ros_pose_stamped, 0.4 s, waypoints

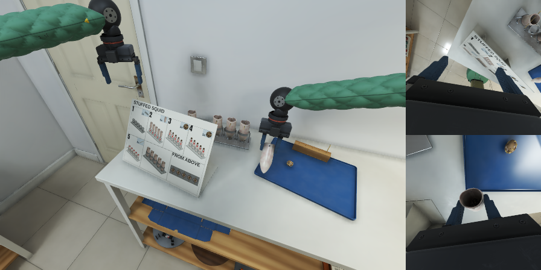R 686 -272 131, -20 7 -98, -34 -94 0, 44. L 806 299 374, 0 0 -100, 0 -100 0, 110. Base. Camera 151 0 641, 77 0 -63, 0 -100 0
right_pose: {position: {x: 0.6864, y: -0.2723, z: 0.1308}, orientation: {x: -0.979, y: 0.171, z: 0.106, w: 0.020}}
right_gripper: {position: 0.0441}
left_pose: {position: {x: 0.8056, y: 0.2989, z: 0.3744}, orientation: {x: -1.000, y: 0.000, z: 0.001, w: 0.000}}
left_gripper: {position: 0.1100}
base: {forward: 0.0000, left: 0.0000, turn_left: 0.000}

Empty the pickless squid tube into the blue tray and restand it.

right_pose: {position: {x: 0.6398, y: -0.3246, z: 0.0833}, orientation: {x: -0.966, y: 0.168, z: 0.195, w: 0.036}}
right_gripper: {position: 0.0343}
left_pose: {position: {x: 0.8053, y: 0.2973, z: 0.3750}, orientation: {x: -1.000, y: 0.000, z: 0.001, w: 0.000}}
